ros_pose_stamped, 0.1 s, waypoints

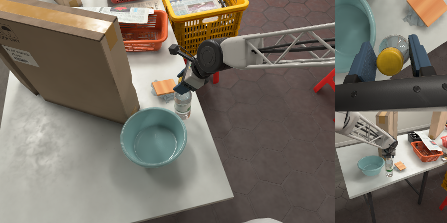R 1073 -102 945, 55 14 -83, 25 -97 0, 48. Camera 831 368 1597, 30 -45 -84, -87 -49 -4
pose: {position: {x: 1.0733, y: -0.1015, z: 0.9450}, orientation: {x: -0.948, y: -0.120, z: -0.292, w: 0.038}}
gripper: {position: 0.0483}

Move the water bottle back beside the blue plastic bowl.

pose: {position: {x: 1.0736, y: -0.1022, z: 0.9448}, orientation: {x: -0.948, y: -0.120, z: -0.292, w: 0.038}}
gripper: {position: 0.0155}
